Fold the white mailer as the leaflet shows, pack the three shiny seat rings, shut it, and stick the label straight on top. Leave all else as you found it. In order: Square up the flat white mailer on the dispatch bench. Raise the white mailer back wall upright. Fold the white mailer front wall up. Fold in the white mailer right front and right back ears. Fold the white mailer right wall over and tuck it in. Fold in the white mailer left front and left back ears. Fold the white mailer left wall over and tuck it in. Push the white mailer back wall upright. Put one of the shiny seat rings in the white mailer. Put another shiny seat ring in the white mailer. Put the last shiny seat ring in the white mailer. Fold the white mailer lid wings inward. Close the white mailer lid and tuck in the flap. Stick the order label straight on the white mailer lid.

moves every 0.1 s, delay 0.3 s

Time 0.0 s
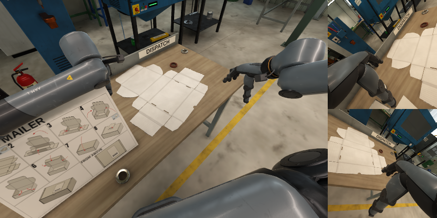C552 R571597348500600500469500595096t517487622i529606624m506607625r482607621e598494257 L446596356500600499531499405096t517513622i529394623m506393625r482393621e392564266 E482552

hold
E507500
E526499
E554497
E585496
E614495
E638494
E654493
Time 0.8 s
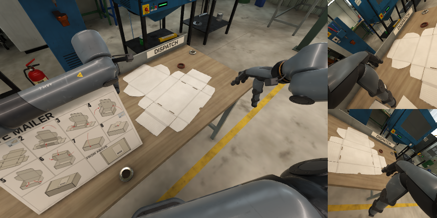C552 R582597341500600500478500597096t517487622i529606624m506607625r482607621e600494248 L457596361500600499523499403096t517513622i529394623m506393625r482393621e396564276 E487552

E663493
E664493
E655493
E640493
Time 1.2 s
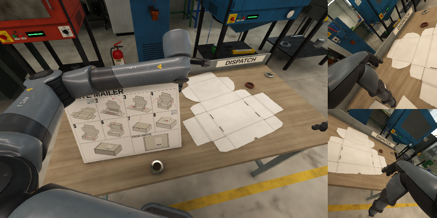C550 R628597283500600500531500595096t517487622i529606624m506607625r482607621e596494194 L531596364499600500469499405096t517513622i529394623m506393625r482393621e435565323 E518551

E616495
E587496
E554498
hold
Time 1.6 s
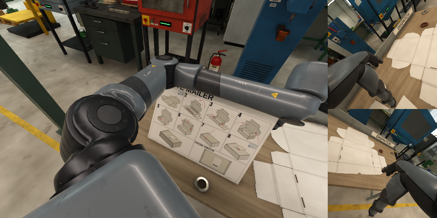C548 R631598182500600500587500549096t517487622i529606624m506607625r482607621e547495138 L615597307499600500413499451096t517513622i529394623m506393625r482393621e517566343 E561549

hold
hold
hold
hold
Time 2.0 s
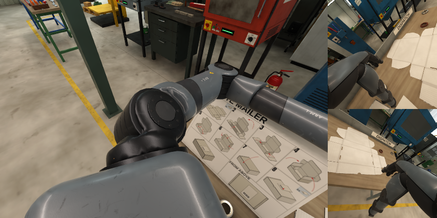C548 R617598153500600500596500527096t517487622i529606624m506607625r482607621e525495130 L630597278499600500404499473096t517513622i529394623m506393625r482393621e543566336 E574548

hold
R506485509501500498500e493502497 L507483494500500498500
R512470518501500496500e489503496 L513465488501500496500
R513463522501500496500e489502497 L509455489501500495500
R512464521501500496500e490507493 L500456498501500495500
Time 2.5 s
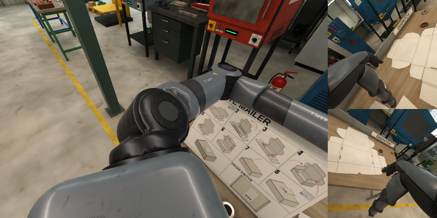C548 R616598152500600500597500526096t517487622i529606624m506607625r482607621e524495130 L631597277499600500403500474096t517513622i529394623m506393625r482393621e544566335 E575548

R512464521501499495500e492517483 L487461512501500495500
R513463522501499495500e497524476 L477467525501500495500
R513463522501500495500e503522480 L470474533501500496500
R512466521501500495500e506514488 L470478534501500496500
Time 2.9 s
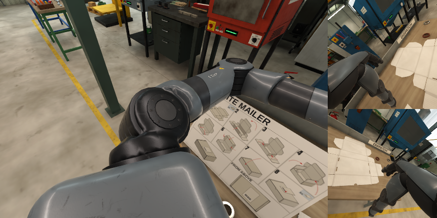C548 R622583161506600502596493526096t517487622i529606623m506607625r482607621e519497128 L634579274507600502404507474096t517513622i529394623m506393625r482393621e549559333 E575548

R508479513501500497500 L480487522501500498500
L493495508
hold
hold
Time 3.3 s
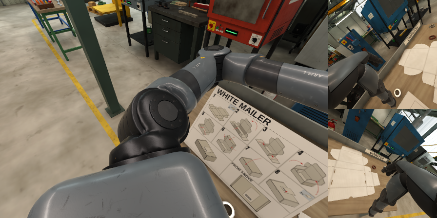C548 R628568170513599503595486526096t517487622i529606623m506607625r482607621e520506120 L623568287514599503404514474096t517513622i529394623m506393625r482393621e537556343 E575548

hold
E498500
E485500
E460501
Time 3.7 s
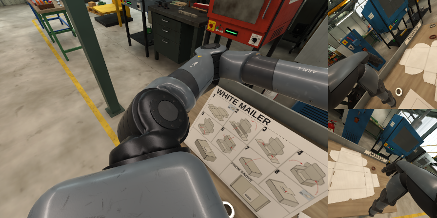C548 R628567170513599504595486526096t517487622i529606623m506607625r482607621e520506120 L622567288513599504404514474096t517513622i529394623m506393625r482393621e535555345 E575548

E427502
E395503
E369503
E352504
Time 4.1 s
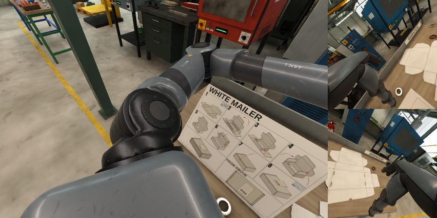C548 R633567182513599505593486535096t517487622i529606623m506607625r482607621e530506122 L616567298513599505407514466096t517513622i529394623m506393625r482393621e524555347 E570548

E346504
E350504
E366503
E391503
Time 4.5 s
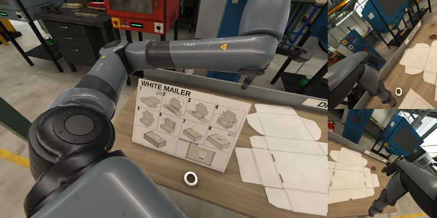C549 R638567258509599511560486578096t517487622i529606623m506607625r482607621e582506153 L562567348508599511439514422096t517513622i529394623m506393625r482393621e458555342 E538549

E423502
hold
hold
hold
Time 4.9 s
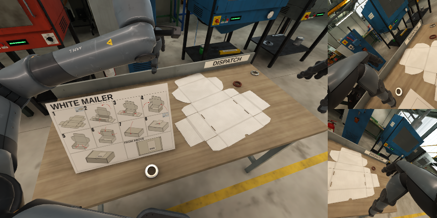C550 R601567326501599514509486599096t517487622i529606623m506607625r482607621e609505207 L489567362501599514490514401096t517513622i529394623m506393625r482393621e404554302 E506550

hold
hold
hold
hold
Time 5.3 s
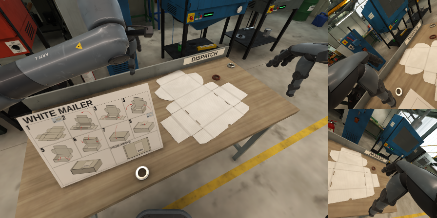C550 R590567336500599514499486599096t517487622i529606623m506607625r482607621e611505219 L475567360500599514500514401096t517513622i529394623m506393625r482393621e397554291 E500550

B500500501
B500500505
B500500511
B500500518
B500500525
R498499500 L498500500 B500500531
B500500537
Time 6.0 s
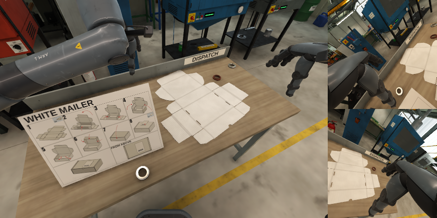C550 R590567336500599514499486599096t517487622i529606623m506607625r482607621e611505219 L475567360500599514500514401096t517513622i529394623m506393625r482393621e397554291 E500550

R499500500 B500500542
B500500548
R499500501 L499500500500499500500 B500500553
B500500558
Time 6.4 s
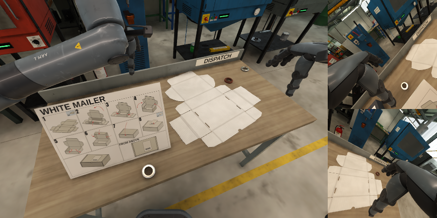C550 R590567336500599514499486599096t517487622i529606623m506607625r482607621e611505219 L475567360500599514500514401096t517513622i529394623m506393625r482393621e397554291 E500550

B500500563
B500500567
B500500571
L500500499 B500500575
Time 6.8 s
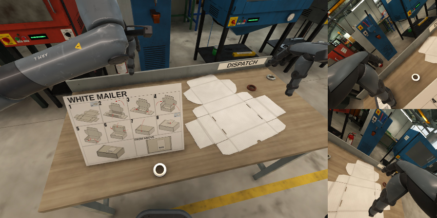C550 R590567337500599514499486599096t517487622i529606623m506607625r482607621e611505219 L474567360500599514501514401096t517513622i529394623m506393625r482393621e397554291 E500550

L499500499 B500500578
B500500581
B500500584
R499500500 B500500586
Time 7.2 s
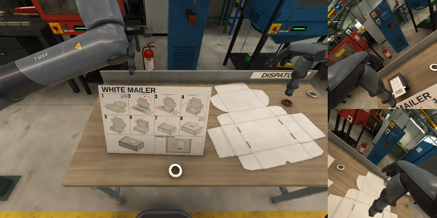C550 R590567337500599514499486599096t517487622i529606623m506607625r482607621e611505219 L474567360500599514501514401096t517513622i529394623m506393625r482393621e397554291 E500550

B500500586
B500500586
B500500587
B500500588
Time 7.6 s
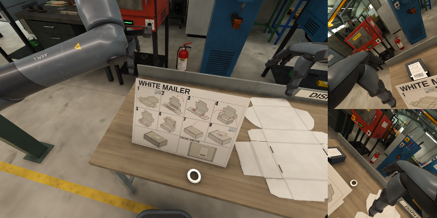C550 R589567337500599514499486599096t517487622i529606623m506607625r482607621e611505219 L474567360500599514501514401096t517513622i529394623m506393625r482393621e397554291 E500550

B500500587
B500500586
B500500584
B500500582
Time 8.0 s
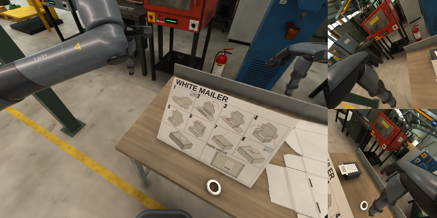C550 R589567337500599514499486599096t517487622i529606623m506607625r482607621e611505223 L474567360500599514501514401096t517513622i529394623m506393625r482393621e395554288 E500550

B500500579
B500500575
B500500571
B500500567
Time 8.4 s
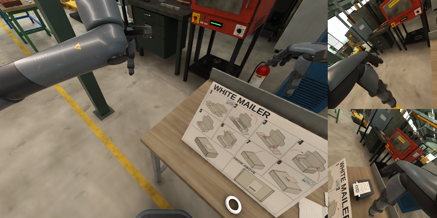C550 R589567337500599514499486599096t517487622i529606623m506607625r482607621e611505219 L474567360500599514501514401096t517513622i529394623m506393625r482393621e397554291 E500550

R501499499 B500500564
B500500559
L501500500 B500500553
B500500548
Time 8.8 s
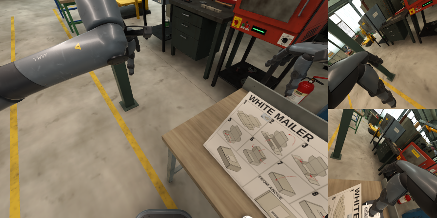C550 R589567337500599514499486599096t517487622i529606623m506607625r482607621e611505219 L474567360500599514501514401096t517513622i529394623m506393625r482393621e397554291 E500550

B500500542
R501501499 B500500537
B500500531
B500500524
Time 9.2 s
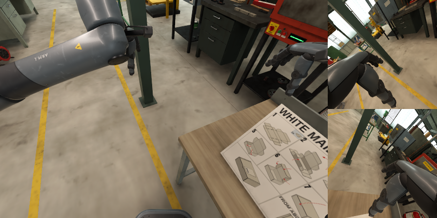C550 R590566337500599514499486599096t517487622i529606623m506607625r482607621e611505219 L474567360500599514501514401096t517513622i529394623m506393625r482393621e397554291 E500550

L501499500 B500500517
R502499499 L502499500 B500500511
B500500506
hold
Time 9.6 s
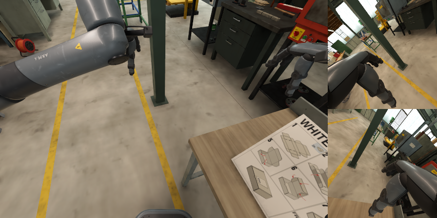C550 R590567336500599514499486599096t517487622i529606623m506607625r482607621e611505219 L475567360500599514501514401096t517513622i529394623m506393625r482393621e397554291 E500550

R500500500
hold
hold
B499500500
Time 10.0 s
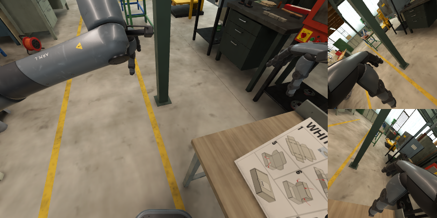C550 R590566336500599514499486599096t517487622i529606623m506607625r482607621e611505219 L475567360500599514501514401096t517513622i529394623m506393625r482393621e398554292 E500550

B494500500
B487500499
B479500499
B471500498
B463500497
B457500497
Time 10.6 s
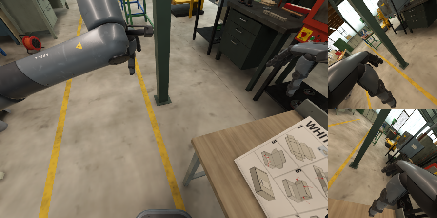C550 R590567336500599514499486599096t517487622i529606623m506607625r482607621e611505218 L475567360500599513501513401096t517513622i529394623m506393625r482393621e398554290 E500550

B451500497
B445500496
B440500496
B435500496
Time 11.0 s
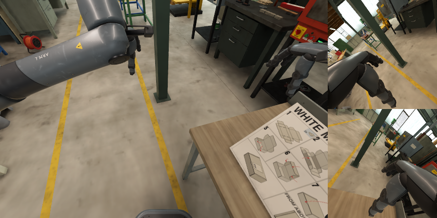C550 R590567336500599514499486599096t517487622i529606623m506607625r482607621e611505218 L475567360500599513501513401096t517513622i529394623m506393625r482393621e398554291 E500550

B432500496
B430501495
B428501495
B428500496
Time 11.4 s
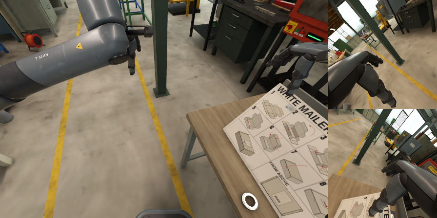C550 R590567336500599514499486599096t517487622i529606623m506607625r482607621e611505218 L475567360500599513501513401096t517513622i529394623m506393625r482393621e398554291 E500550

B429500498
B429500497
B431500496
B433500496
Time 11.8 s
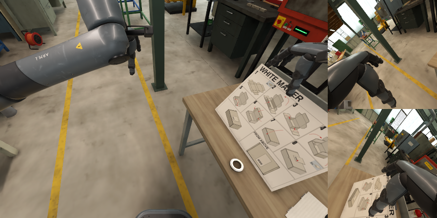C550 R590567336500599514499486599096t517487622i529606623m506607625r482607621e611505219 L475567361500599514501514401096t517513622i529394623m506393625r482393621e397554292 E500550

B437501495
B442501495
B447500497
B453500500
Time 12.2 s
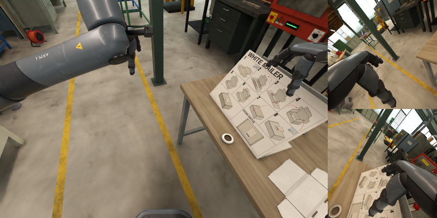C550 R590566336500599514499486599096t517487622i529606623m506607625r482607621e611505219 L475567361500599514501514401096t517513622i529394623m506393625r482393621e398554292 E500550

B459500499
B466500498
B474500499
B482500499
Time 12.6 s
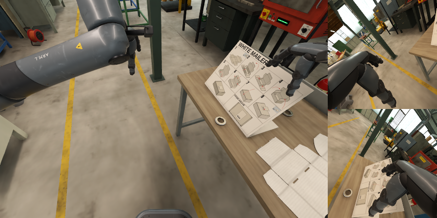C550 R590566336500599514499486599096t517487622i529606623m506607625r482607621e611505219 L475566361500599514501514401096t517513622i529394623m506393625r482393621e397554292 E500550

B490500499
hold
hold
hold
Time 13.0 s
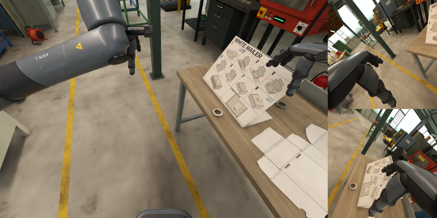C550 R590566336500599514499486599096t517487622i529606623m506607625r482607621e611505220 L475566361500599514501514401096t517513622i529394623m506393625r482393621e397554292 E500550

hold
hold
hold
hold
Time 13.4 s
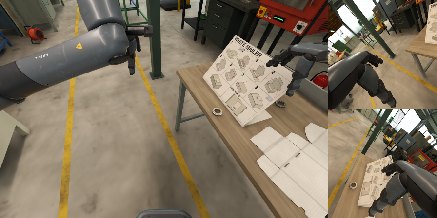C550 R590567336500599514499486599096t517487622i529606623m506607625r482607621e611505218 L475567360500599514501514401096t517513622i529394623m506393625r482393621e398554291 E500550

hold
B500500499
B500500494
B500500485
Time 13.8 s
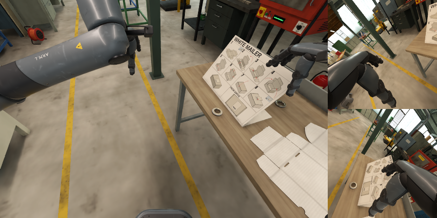C550 R590567336500599514499486599096t517487622i529606623m506607625r482607621e611505219 L475567361500599514501514401096t517513622i529394623m506393625r482393621e398554292 E500550

B500500475
B500500466
R502500499 L502500500 B500500459
B500500452
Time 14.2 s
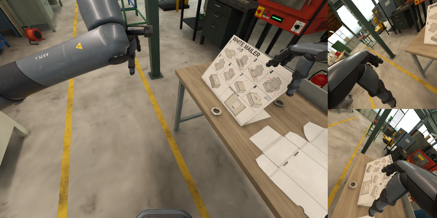C550 R590566336500599514499486599096t517487622i529606623m506607625r482607621e611505219 L475567360500599514501514401096t517513622i529394623m506393625r482393621e398554292 E500550

B500500446
B500500440
R501500499 L501499500 B500500434
B500500428
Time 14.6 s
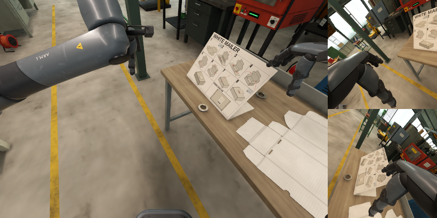C550 R590566336500599514499486599096t517487622i529606623m506607625r482607621e611505218 L475567361500599514501514401096t517513622i529394623m506393625r482393621e398554292 E500550

B500500423
L501500499 B500500420
B500500417
B500500416
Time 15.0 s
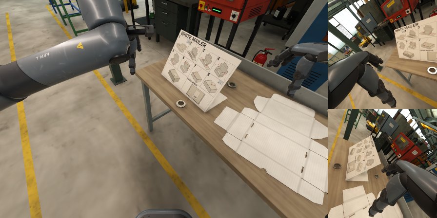C550 R591567336500599514499486599096t517487622i529606623m506607625r482607621e611505218 L475566361500599514501514401096t517513622i529394623m506393625r482393621e398554292 E500550

B500500415
B500500416
B500500417
B500500418
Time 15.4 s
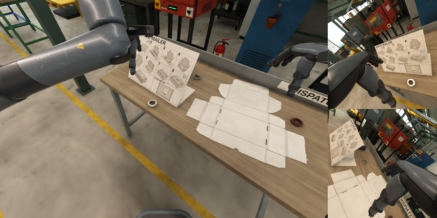C550 R590567336500599514499486599096t517487622i529606623m506607625r482607621e611505218 L475567361500599514501514401096t517513622i529394623m506393625r482393621e398554292 E500550

B500500421
B500500426
B500500431
L499500500 B500500436
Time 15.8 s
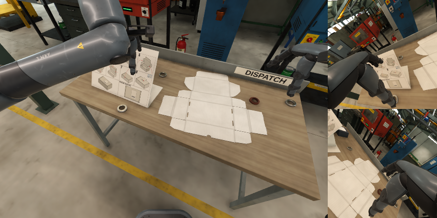C550 R590567336500599514499486599096t517487622i529606623m506607625r482607621e611505218 L475567361500599514501514401096t517513622i529394623m506393625r482393621e398554292 E500550

B500500442
B500500449
B500500457
R499500501 B500500465
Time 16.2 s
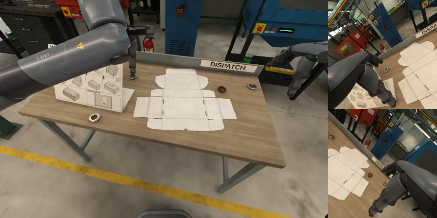C550 R590567336500599514499486599096t517487622i529606623m506607625r482607621e611505216 L475567361500599514501514401096t517513622i529394623m506393625r482393621e399554294 E500550

L498500500 B500500473
B500500481
B500500489
R498499500 L499500499
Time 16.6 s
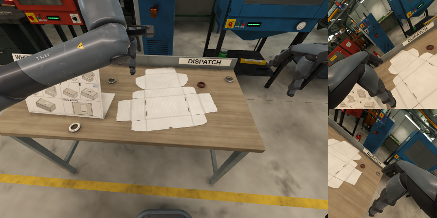C550 R590567336500599514499486599096t517487622i529606623m506607625r482607621e611505218 L475567361500599514501514401096t517513622i529394623m506393625r482393621e398554292 E500550

hold
R499500500
hold
hold
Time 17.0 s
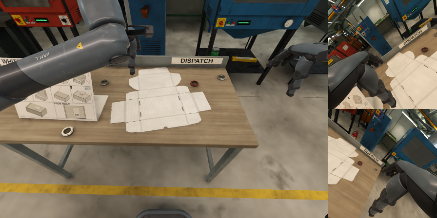C550 R590566336500599514499486599096t517487622i529606623m506607625r482607621e611505219 L475567360500599514501514401096t517513622i529394623m506393625r482393621e397554292 E500550

hold
hold
R500499502
R500498505501499500500
R501496510502498499500
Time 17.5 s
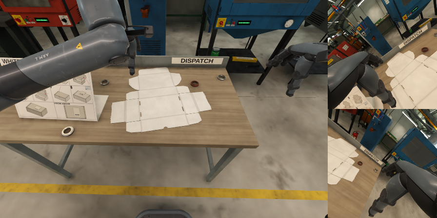C550 R590567336500599514499486599096t517487622i529606623m506607625r482607621e611505219 L475567360500599514501514401096t517513622i529394623m506393625r482393621e398554292 E500550

R502495514502498499500e511510511
R502494518502498499500e514514514
R502494521503497500500e514515518
R503493525503497499500e515517521
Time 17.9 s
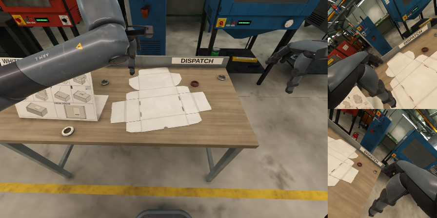C550 R591565340500599516497484599096t517487622i529606623m506607625r482607621e614508222 L475567360500599514501514401096t517513622i529394623m506393625r482393621e398554292 E500550

R503493529504497499500e516521525
R503494532504497499500
R503496534504498500500
R503498535504498500500
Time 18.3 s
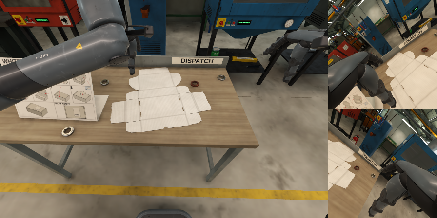C550 R591563349501598519493481598096t517487622i529606623m506607625r482607621e618513228 L475567360500599514501514401096t517513622i529394623m506393625r482393621e398554292 E500550

R502501537
R501504538503499500500
R499509539
R498514539501500500500
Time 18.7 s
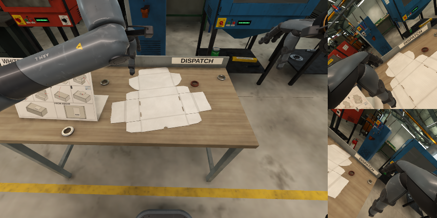C550 R593561366500597525489476596096t517487622i529606623m506607625r482607621e625528246 L475567360500599514501514401096t517513622i529394623m506393625r482393621e398554292 E500550

R495518538499501501500e492537541
R492524536498501501500e487540542
R488530534497501501500e482541540
R484533531496501500500e478536537
